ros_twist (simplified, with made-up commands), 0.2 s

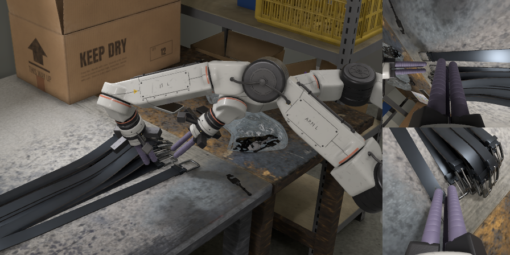R 692 376 67, 49 45 -75, 76 21 62, 13. L 645 511 117, 0 -42 -91, 0 91 -42, 10. Camera -553 1342 1035, 68 -55 -49, -62 -78 2

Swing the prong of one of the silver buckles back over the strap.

right_twist: {linear: {x: -0.039, y: -0.065, z: 0.156}, angular: {x: 0.00, y: 0.00, z: 0.00}}
right_gripper: {position: 0.046}
left_twist: {linear: {x: -0.051, y: 0.067, z: 0.033}, angular: {x: -0.01, y: 0.01, z: 0.00}}
left_gripper: {position: 0.049}
